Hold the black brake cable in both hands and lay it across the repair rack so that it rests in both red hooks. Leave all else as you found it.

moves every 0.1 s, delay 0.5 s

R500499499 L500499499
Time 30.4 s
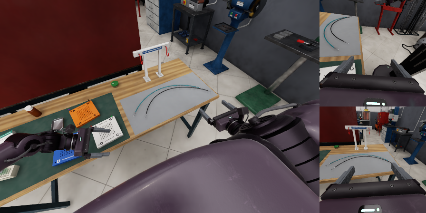C555 R563619337472532591594488533110e615535292 L440642303586548516523490403110e374563226

hold
Re503499492
Re505498486
R500499498e504500487 L500500498
Re504499487
Re504498486
Re504499484
Re505498481
Re505498480
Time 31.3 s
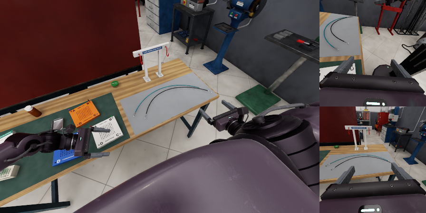C555 R563619337472532591594488533110e616534289 L440642303586548515523490403110e374563226

R500500501500499500460 L502499501500500500460
R501500506499498499460 L505499507500498501460
R502500515498497499460e497488499 L510499517500496502460
R504500527497494499500e495484499 L517497529499495502460
R505501536496492498500 L522495539499493503460
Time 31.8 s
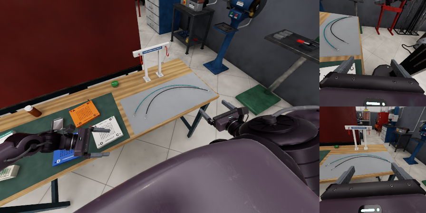C555 R563619337472532591594488533110e618534280 L440642303586548515523490403110e374563226

R507501540496491497460 L525494544499492504460
R507500540496491497460 L526493545499491504461
R507499540495491497460 L526491545499490503500
R506499540495491497460 L525491544499490504500
R505500540495491497460 L524490544499491504500
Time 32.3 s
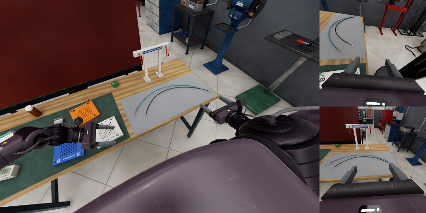C555 R564619347466535587591488540089e618529277 L446641313584550520529490405069e376565230

R505500540495490497464 L524488544499491504500
R506500540495490497500 L524487544500490504500
R506499539495490497500 L524487543500490504500
R506499538495489497500 L524486543499489505500
R506500538495489497500 L523485543498488505500
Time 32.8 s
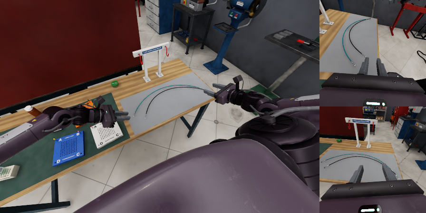C555 R568620370454545577582488557049e617526277 L461637338576557532545490412022e383569246

R506500539495488496500 L523485543499488505500
R505500535494488496500 L521486539499489505500
R504500527495490497500 L516488531499490505500
R504500520496492497500 L511490523499491504500
R504499516496493497500e476535535 L510490520499491503500
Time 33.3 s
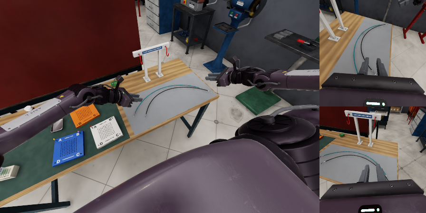C555 R572621393442554561568490573020e616534287 L475630363563563544562492422022e396568264

R502501510496493498500e469526540 L508492515500493503500
R499500507497493498500e464515541 L506495511500495503500
R495503503496494499500e460506538 L503497508499495502500
R494508499495495499500e457501537 L503496506500495502500
R499498503498496498500e453496536 L503496506500495502500
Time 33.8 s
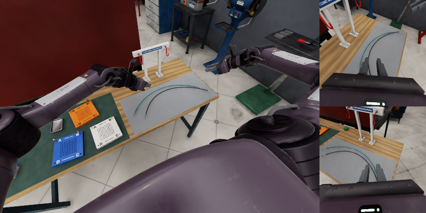C555 R575622410435562543552495586020e610551302 L485624381549569553576496436022e414563277

R503490506500496497500 L503496505500496502500
R503490504500496497500 L503497503500496502500
hold
hold
hold
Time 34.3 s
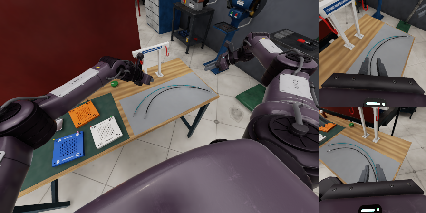C555 R574624414431566530541501591020e593558321 L488622388540572557583499444022e424560281

L499499498
hold
hold
hold
L499498496
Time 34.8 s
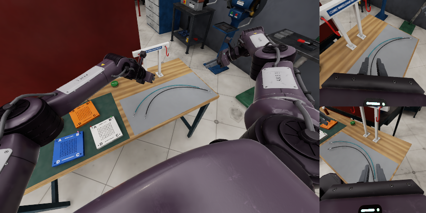C555 R576621417432568527537500593020e583555328 L489622390535573559585500448022e428559283

hold
hold
L499499497
hold
hold
R498499496
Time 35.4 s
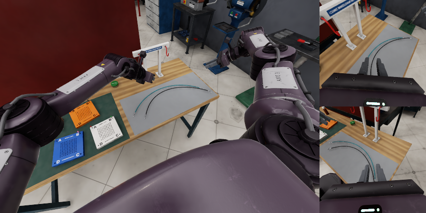C555 R576622417432568527537500593020e583555328 L489622390535573559585500448022e428559283

R498502496e494507503 L500503498e507503502
R499508496e494513503 L500509498e507510502
R499515496e496519502 L499515498e507517502
R499520496e497522501 L499521498e507521502
R498522497e497523501 L500522497e507521501
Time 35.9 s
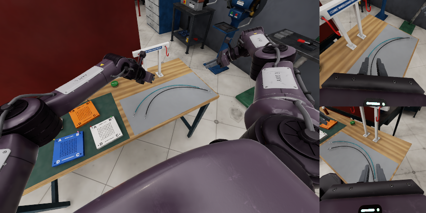C555 R576622417432568527537500593020e583555328 L489621390535573559585500448022e428559283

R498519497e497521501 L500519497500500500500e506519501
R498515496e497520501 L499516498e506518502
R499515496e497521502 L499517498e506519502
R499518496500500500500e497522502 L499518497e506520502
R498517496e497521501 L500517498e506519501
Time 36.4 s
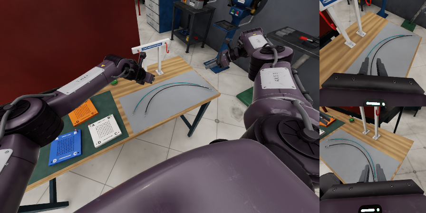C555 R576623417432568527537500593020e582555328 L489623390535573558585500448022e428559283

R498517496e497521501 L500518498e506519502
R499518497e497522501 L500518498e506520501
R499518496e497522502 L499518498e505520501
R499517496e497522502 L499518498e505520501
R499519497e497523502 L499519498e505522501
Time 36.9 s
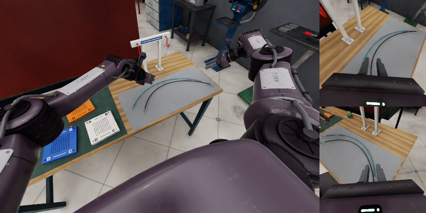C555 R576623417432568527537500593020e583557328 L489623390535573558585500448022e428560283

R498519497e497522501 L500519498e506521501
R498517496e497521501 L499518498e506519501
R499516496e497520501 L500516497e505519501
R499513497e497518501 L499514497e504517501
R499507497e498514501 L499509498e504513502
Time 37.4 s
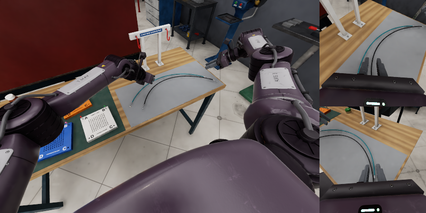C555 R576623417432568527537500593020e582555328 L489623390535573558585500448022e429558283

Re498508501
R499499496
hold
L500500497
hold
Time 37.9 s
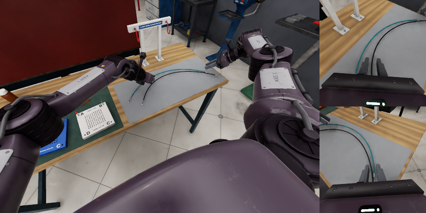C555 R576623417432568527537500593020e583555328 L489623390535573558585500448022e428559283

L500502498
L500508499
L500514499500501500500
L500517499
L500516499500501500500
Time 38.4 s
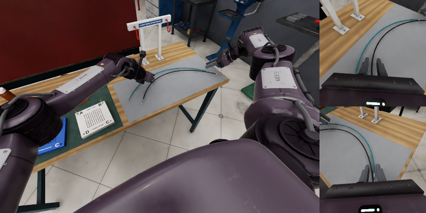C555 R576622417432568527537500593020e583555328 L489621390535573558585500448022e428559283

L500512498
L500506498
L500502497
hold
hold
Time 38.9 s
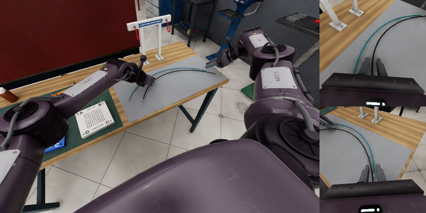C555 R576622417432568527537500593020e583555328 L489628390536573558585500447022e430561283

L499502497500500500478
hold
hold
hold
hold
L498502499
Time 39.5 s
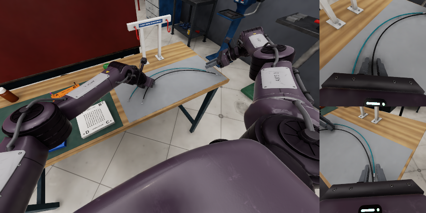C555 R576622417432568527537500593020e583556328 L489630390536573558585500447022e432563283

hold
hold
hold
R494499497499498497500 L495500497
R489500496498496494500e497494502 L491499496
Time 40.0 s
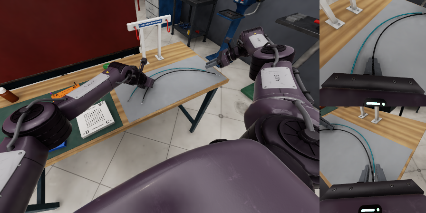C555 R576622417432568527537500593020e583556329 L490630390537573558584500446003e431563284

R483500495498495490500e497490502 L487497493
R482499493497494488500e490489505 L485496490
R480499493497493487500e482491509 L485496489
R480500494497493487500 L486497491
R483500494497493488500 L488498492
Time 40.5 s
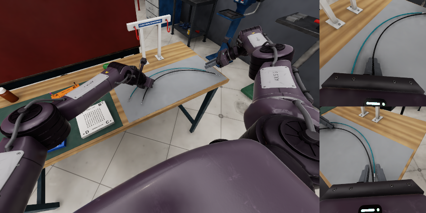C555 R575622417433569526536500593020e582555329 L489630390537573558584500446003e430563283

R486500494497494490500 L490499493
R490500495498496493500 L493499494
R493499496499498495500 L496499496
hold
hold
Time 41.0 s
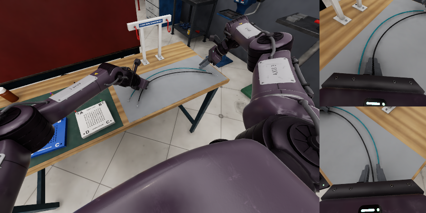C555 R565623416449585513523499597020e578549331 L481629386536573558585500447003e422563280

hold
hold
R499499496
hold
R499502496500499500500
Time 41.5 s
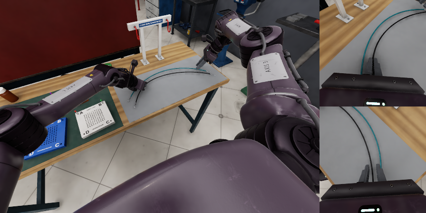C555 R561623415457590508518500598020e572546334 L479629385536573558585500447003e418563279

R499509496500498500500
R498514495500497500500 L499499498
R499516495501496500500
R499513496
R500509497
R500504497500500500500
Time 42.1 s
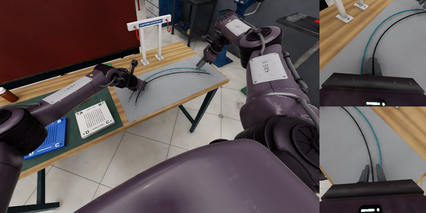C555 R561624415457590507517500599020e572547334 L479629385536573558585500447003e418563279

hold
hold
hold
R499501497500500500480
hold
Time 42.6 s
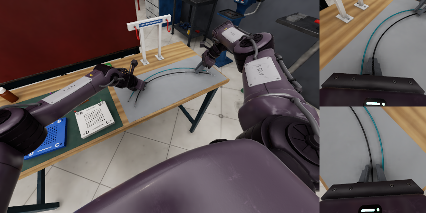C555 R561631414456590506512500599020e571551334 L479629385536573558585500447003e418563279

hold
hold
hold
R499501497
hold
hold
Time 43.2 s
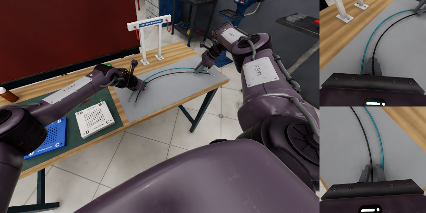C555 R561631415456590505512500599020e570551335 L479629385536573558585500447003e418563279

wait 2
R499494497 L500492499
R499484498 L500482499
R498467500502501500500 L499468500501499500500
R496454501503502500500 L497457501503499500500
R494447504506502502500 L496451504507498502500
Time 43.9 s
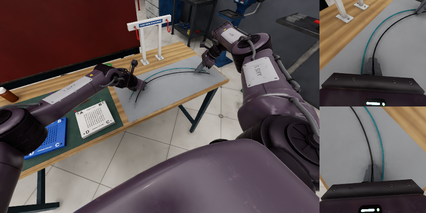C555 R561631415456590505512500599003e570551335 L479629385536573558585500447003e418563279

R491446509510502504500 L496450508510497503500
R490447515512503505500 L494451513512497504500
R488450521513503506500 L493452518514497505500
R485455527515501507500 L489455522515497506500
R482460532516499508500 L486459526516497507500
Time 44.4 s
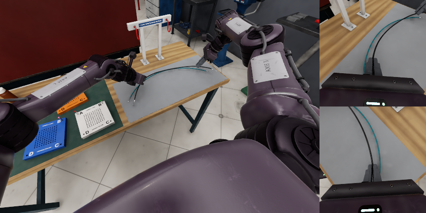C555 R561619416456590508514498599003e572544333 L478617385536572560585501447003e415557278

R480467535517498508500 L483466530517497508500
R480476536517499508500 L483473531517498508500
R482485534515499508500 L484482530515499508500
R485493529513499507500 L486489526513499507500
R489498520510500505500 L490495518510499504500
